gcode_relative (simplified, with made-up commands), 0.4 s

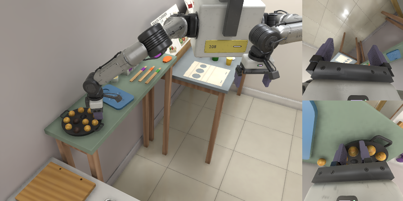R 364 -617 966, 0 0 -100, 99 12 0, 36. L 493 -12 1230, 0 0 -100, 0 -100 0, 94. Base. Camera 1282 -386 1793, -77 1 -63, 1 100 0

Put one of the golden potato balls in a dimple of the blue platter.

T1 G91 G1 X0.1 Y-0.1 Z-3.4 A0.0 B0.1 C-0.2 S29.1
